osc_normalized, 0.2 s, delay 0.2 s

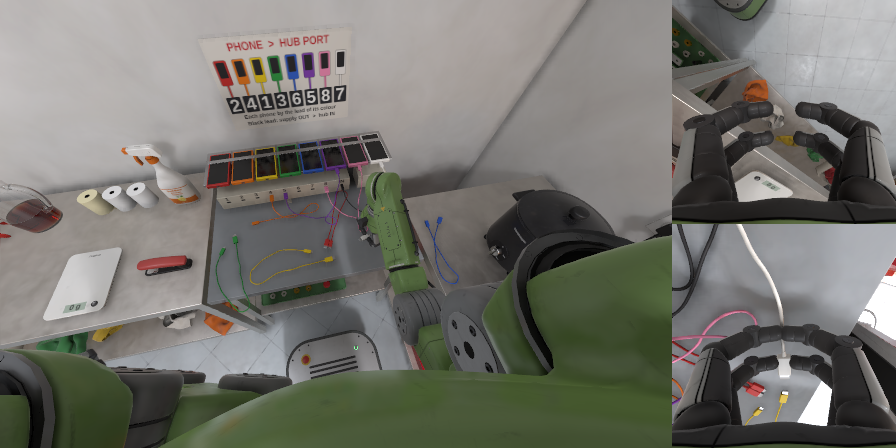R 447 -211 47, 0 0 -100, -96 -27 0, 0, tips 19 -7 131, 18 4 130, -18 13 130, -18 -14 130. L 176 555 103, 0 0 -100, -71 71 0, 21, tips 18 18 131, 18 -18 130, -18 -19 130, -18 19 131. Base. Camera 99 -13 738, 52 -11 -85, -20 -98 0

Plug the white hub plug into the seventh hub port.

[0.000, 0.002, 0.011, 0.001, 0.000, -0.070, 0.99, 0.000, 0.000, 0.000, 0.000, 0.000, 0.000, 0.000, 0.000, 0.000, 0.000, 0.000, 0.000, 0.000, 0.000, 0.000, 0.000, 0.000, 0.000, 0.68, 0.000, 0.000, 0.000, 0.000, 0.000, 0.000, 0.000, 0.000, 0.000, 0.000, 0.000, 0.000, 0.000, 0.000, 0.000]
